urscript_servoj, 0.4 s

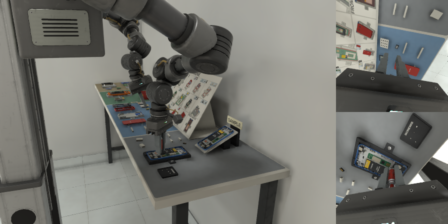R joints 64 -8 -113 93 -72 -27 58, 313 30 41, 1 0 -100, -71 -70 0, 15. L joints 76 57 -124 137 -54 -57 -113, 338 348 133, 35 5 -94, -94 1 -35, 22. Torso joints 935. Base. Camera 106 -773 430, 27 92 -29, 96 -28 0
servoj([1.1149, -0.1460, -1.9788, 1.6213, -1.2617, -0.4738, 1.0077]) # right
rq_move(221) # right
servoj([1.3321, 1.0006, -2.1662, 2.3831, -0.9401, -0.9969, -1.9807]) # left
rq_move(204) # left
set_torso([0.935])
set_base([0.000, 0.000, 0.0000])

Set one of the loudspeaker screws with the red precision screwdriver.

servoj([1.1002, -0.1420, -1.9621, 1.6093, -1.2752, -0.4822, 2.0084]) # right
rq_move(254) # right
servoj([1.3301, 1.0013, -2.1648, 2.3810, -0.9373, -0.9965, -1.9848]) # left
set_base([0.000, 0.000, 0.0003])
